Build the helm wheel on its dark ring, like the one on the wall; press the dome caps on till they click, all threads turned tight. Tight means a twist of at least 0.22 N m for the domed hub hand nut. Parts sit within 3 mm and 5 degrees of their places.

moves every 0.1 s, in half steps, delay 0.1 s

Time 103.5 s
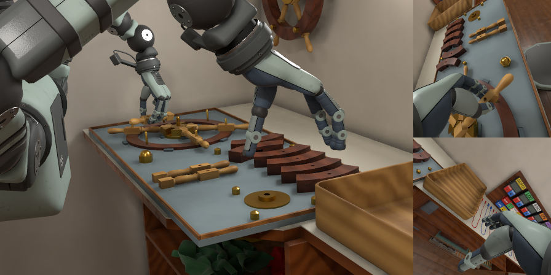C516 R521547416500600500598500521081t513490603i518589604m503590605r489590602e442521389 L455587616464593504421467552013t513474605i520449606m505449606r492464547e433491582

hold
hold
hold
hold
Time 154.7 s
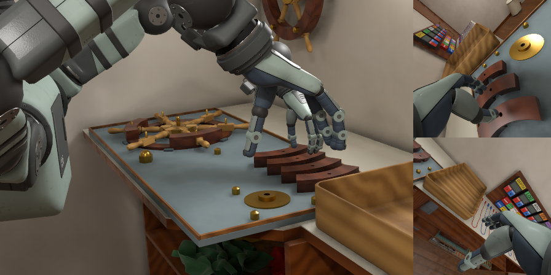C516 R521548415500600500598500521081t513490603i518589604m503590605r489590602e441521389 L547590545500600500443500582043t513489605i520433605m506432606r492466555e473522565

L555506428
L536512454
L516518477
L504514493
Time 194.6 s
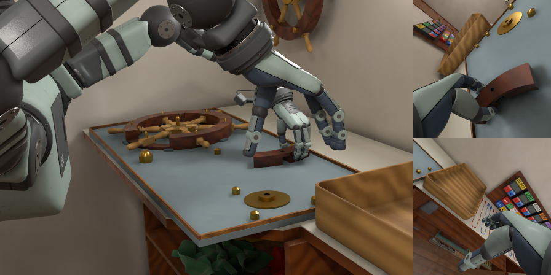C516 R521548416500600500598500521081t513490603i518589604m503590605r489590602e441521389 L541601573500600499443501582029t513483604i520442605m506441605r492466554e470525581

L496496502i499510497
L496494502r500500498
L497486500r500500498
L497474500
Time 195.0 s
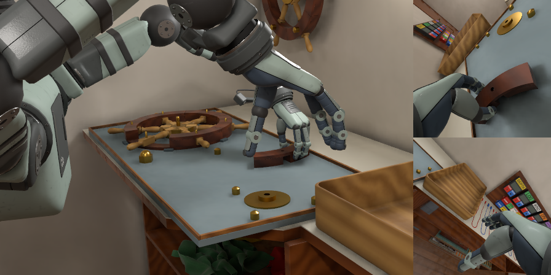C516 R521548416500600500598500521081t513490603i518589604m503590605r489590602e441521389 L540600573500600499443501582029t513483604i520442605m505442605r492466552e470525581

L486456507500504500500r500500498
L467440514500510500500
L440442528502520501500r500500498
L410460542502530501500
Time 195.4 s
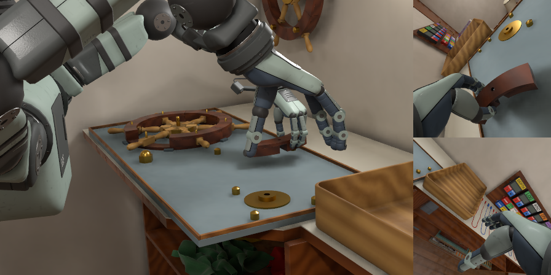C516 R521548415500600500598500521081t513490603i518589604m503590605r489590602e441521389 L536590575500600499447501585029t513483604i520442605m505442605r492466549e465518582

L394478552500538503500
L387488557500540503500r500499499
L386492556501540506500e455474538
L385492553501542506500e448472540
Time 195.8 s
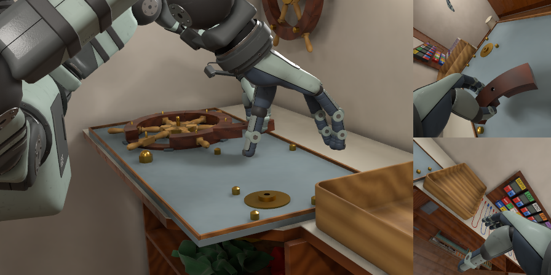C516 R521548416500600500598500521081t513490603i518589604m503590605r489590602e441521389 L515586585499600501471499596029t513483604i520442605m505442605r492466548e457511588

L385490553499542504500e446476536
L385492553500542503500r500499499e450478529
L385492553501540506500e454478521
L385492553501540506500e461478512
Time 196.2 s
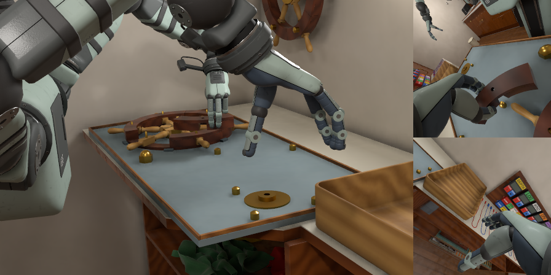C516 R521548416500600500598500521081t513490603i518589604m503590605r489590602e442521389 L492584596497600501501499600029t513483604i520442605m505442605r492465547e446505594

L385492553501542506500e468478504
L385494553499542504500e478482495
L395504551499538504500e500490484
L410522542501532506500e526500475
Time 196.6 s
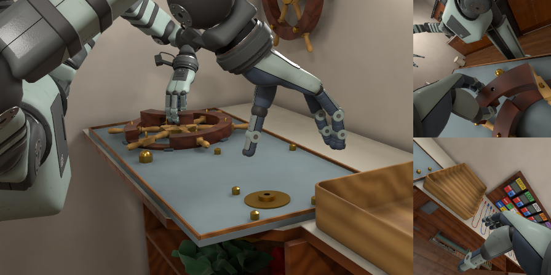C516 R521547416500600500598500521081t513490603i518589604m503590605r489590602e442521389 L468583607496600501529500596029t513483604i520442605m505442605r492464547e441501593

L437536528501522506500e540512476
L471538513500512503500
L492528504
hold
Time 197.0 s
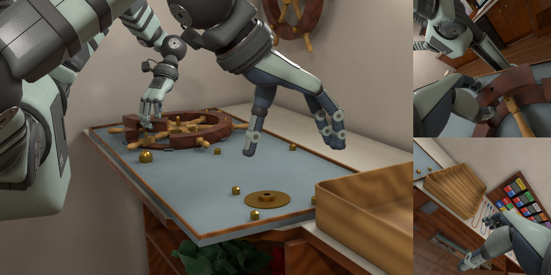C516 R521548416500600500598500521081t513490603i518589604m503590605r489590602e442521389 L458590611494600502542501591029t513483604i520442605m505442605r492464547e448504589

hold
L497498500
hold
L497502500
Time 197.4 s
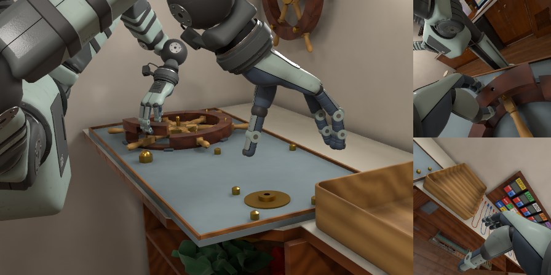C516 R521547416500600500598500521081t513490603i518589604m503590605r489590602e442521389 L458591611494600502542501591029t513483604i520442605m505442605r492464547e449504589

L498506499500504500500
L498510499500508500500
L498510499
L498510499502502501500t501480495i498511497m500510497
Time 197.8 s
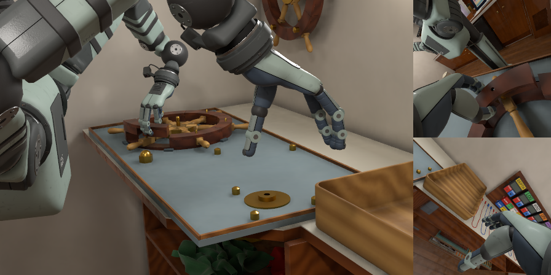C516 R521548416500600500598500521081t513490603i518589604m503590605r489590602e442521389 L458592611494600503545501589029t513483604i520442605m505442605r492464547e451505588

L502508501
L505506504503500503500
L506504505
L502504504
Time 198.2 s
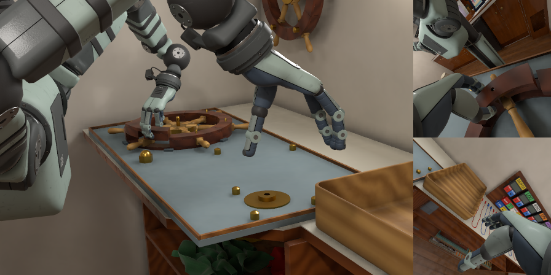C516 R521547416500600500598500521081t513490603i518589604m503590605r489590602e442521389 L459594612492600504545500589029t513483604i520442605m505442605r492464547e453506588

L499504502
L496504502
L495504503
L495506503495500496500
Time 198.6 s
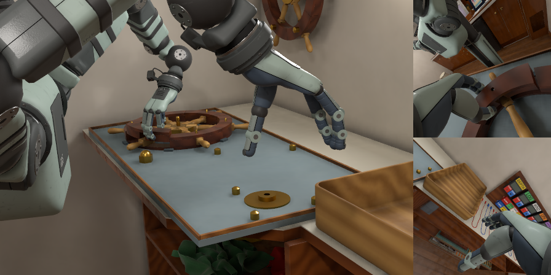C516 R521547416500600500598500521081t513490603i518589604m503590605r489590602e442521389 L459595612492600504545500589029t513483604i520442605m505442605r492464547e453507588

L496508502494500492500
L497508500495500493500
L497510500498500496500
L498510499
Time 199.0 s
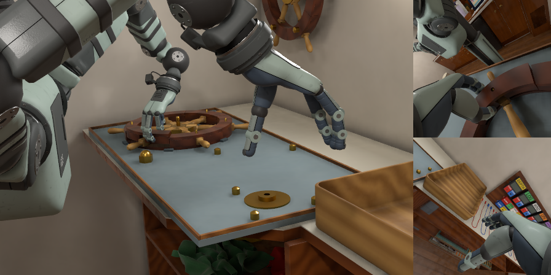C516 R521547416500600500598500521081t513490603i518589604m503590605r489590602e442521389 L459597613496600501545501589029t513483604i520442605m505442605r492464547e453508590

L497510500
L497508500
hold
hold
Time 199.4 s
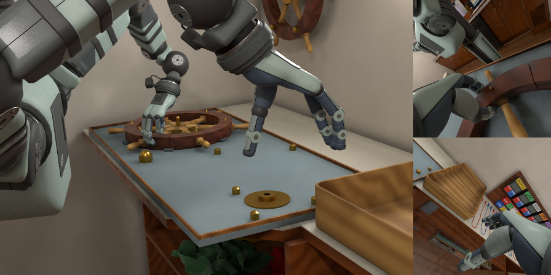C516 R521548416500600500598500521081t513490603i518589604m503590605r489590602e442521389 L459599613497600501545501589029t513483604i520442605m505442605r492464547e454509590

L497502500t500482496i499509498m500509497
L497504500t500493499i500504499m500504499
L498502499t500501500i500499500m500499500
hold
L499500502i500499500m500499500
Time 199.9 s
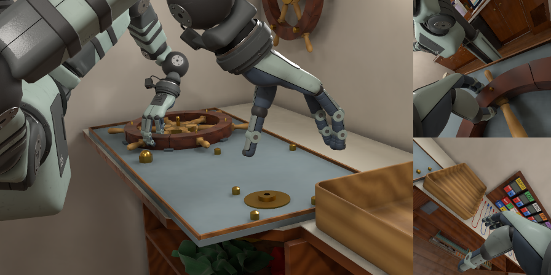C516 R521548416500600500598500521081t513490603i518589604m503590605r489590602e442521389 L458599612497600501545501589031t512485604i520441605m505441605r492464547e454509590

L499496502t501500500i500499500m500499500
L497484500t500502500i500498500m500498500
L500472497t500506500i500493500m500493500r500501502
L508458481t500507500i500492500m500492500r500501504
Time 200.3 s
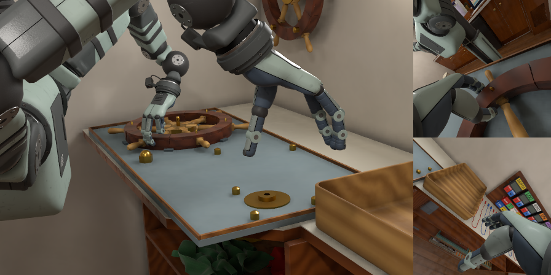C516 R521548416500600500598500521081t513490603i518589604m503590605r489590602e442521389 L459597612497600501545501589034t513486604i520439605m505439605r492464547e452507590

L522452461t500504500r500501505
L539468431498502499500t500501500r500501505
L554488410t500499500r500501505
L561500399
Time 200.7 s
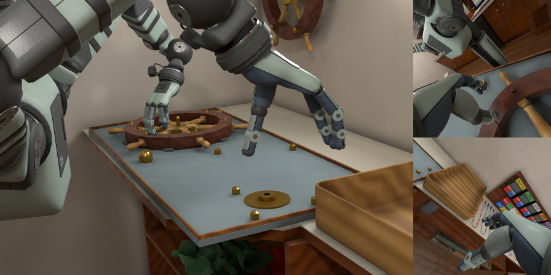C516 R520547416500600500598500521081t513490603i518589604m503590605r489590602e442521389 L465590602497600501546501589047t513491604i520432605m505432606r492466552e450502583

L561504399
L561506399498498499500
L559504401
L559504401500500497500
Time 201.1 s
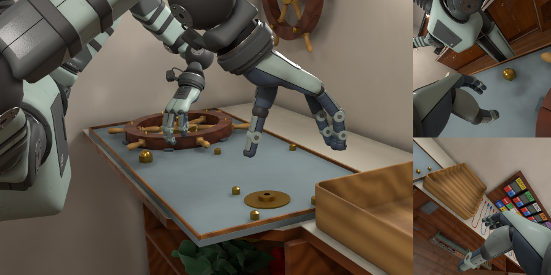C516 R521548416500600500598500521081t513490603i518589604m503590605r489590602e442521389 L479591581497600500545501589046t513490604i520432605m505431606r492466555e454501575

L559504401500500497500
L561504399
L561502399497500497500
L559504401
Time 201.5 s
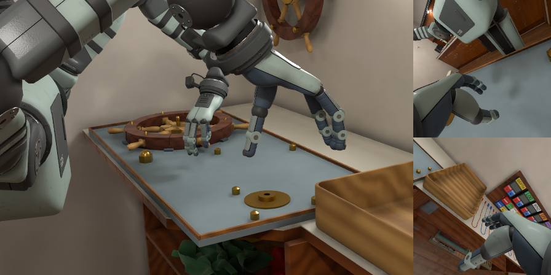C516 R521548415500600500598500521081t513490603i518589604m503590605r489590602e442521389 L492591560498600501546500589046t513490604i520432605m505431606r492466555e459504569

L561504402
L561504402500498497500
L559502401
L559502401
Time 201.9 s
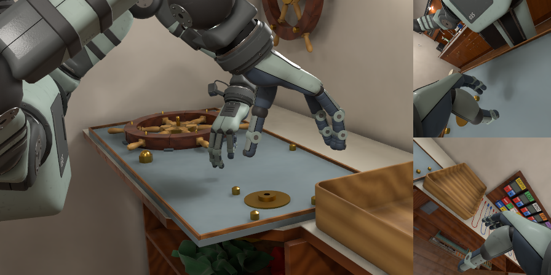C516 R521548415500600500598500521081t513490603i518589604m503590605r489590602e441521389 L505592539499600500545500589046t513490604i520432605m505431606r492466555e466511565

L558504403497500497500
L553506411
L545510428
L528516453
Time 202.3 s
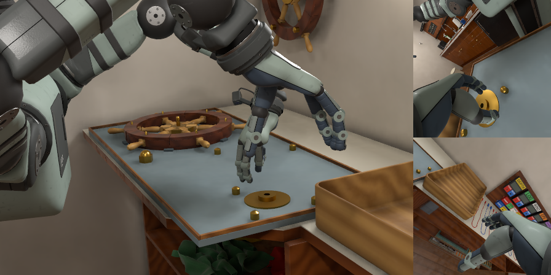C516 R521548415500600500598500521081t513490603i518589604m503590605r489590602e441521389 L518594519499600500545501589046t513490604i520432605m505431606r492466555e474524560

L512522476500500497500
L502514494
L499504502
hold
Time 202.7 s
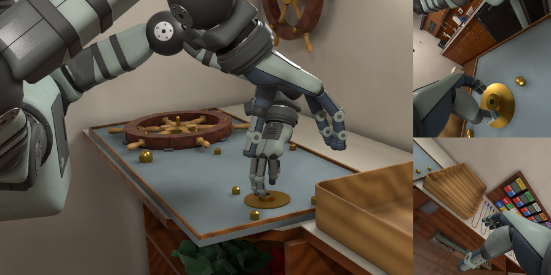C516 R521548415500600500598500521081t513490603i518589604m503590605r489590602e441521389 L521597514500600500545500589046t513490604i520432605m505431606r492466555e475527558

L496500502
hold
L497506500
L497514503
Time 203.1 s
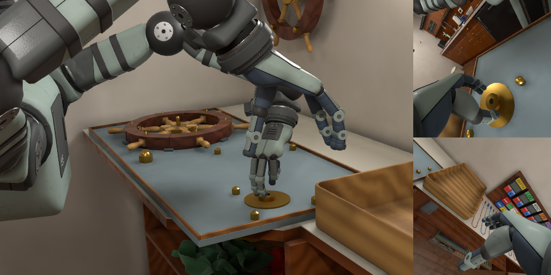C516 R521548415500600500598500521081t513490603i518589604m503590605r489590602e441521389 L521598514500600500545500589046t513490604i520432605m505431606r492466555e475527558

L497518503
L496518502
hold
hold
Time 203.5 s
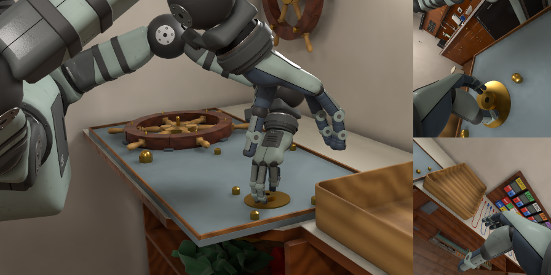C516 R521548415500600500598500521081t513490603i518589604m503590605r489590602e441521389 L521601514500600500545500589046t513490604i520432605m505432605r492466555e476529557

L497500503
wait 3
Lt500496500i500503500m500504500
Lt500495500i500505500m500505500
Lt500495500i500505500m500505500
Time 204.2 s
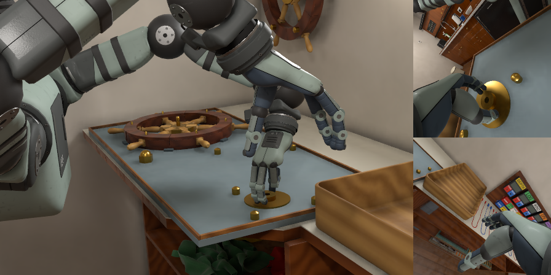C516 R521548415500600500598500521081t513490603i518589604m503590605r489590602e441521389 L521601514500600500545500589041t513488604i520434605m505434605r492466555e476529557

Lt500495500i500505500m500505500
Lt500496500i500505500m500505500
Lt500496500i500505500m500505500
L497500500t500496500i500505500m500505500
